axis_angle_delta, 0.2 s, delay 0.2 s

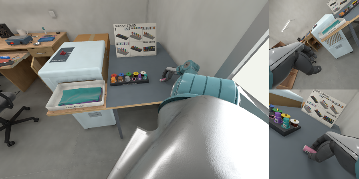R 222 -706 17, 27 15 -95, 69 -72 8, 15, tips 15 32 124, 21 62 125, 4 62 125. L 418 218 147, 20 -14 -97, -80 55 -25, 32, tips 15 -23 124, 21 -70 125, 4 -70 125. Base. Head -59 46. Camera 110 -69 524, 36 -60 -72, -86 -51 0

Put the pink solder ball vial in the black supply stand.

right position: -0.1 0.1 0.9; rotation: -0.69 0.73 0.00 4.1; gripper: 0.0; thumb: 0.1 0.9 -0.2; index: 0.0 -0.7 -0.2; middle: 0.0 -0.4 -0.2
left position: 0.0 0.0 0.0; gripper: 3.1; thumb: 0.0 0.1 0.0; index: -0.1 -0.1 0.0; middle: 0.0 0.0 0.0
base: 0.0 0.0 0.0
head: 0.1 0.0
